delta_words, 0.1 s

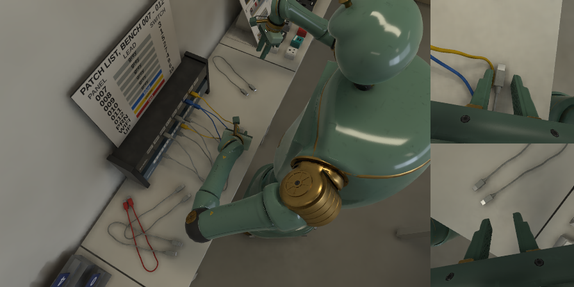R 178 824 785, -23 97 -8, -29 1 96, 33. L 91 968 484, 25 71 66, 93 1 -36, 28. Base. Camera 998, -2 91 41, 100 2 0

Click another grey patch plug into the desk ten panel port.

R right 0 L right 1 down 10 away 2 tipaway 0 B500500500
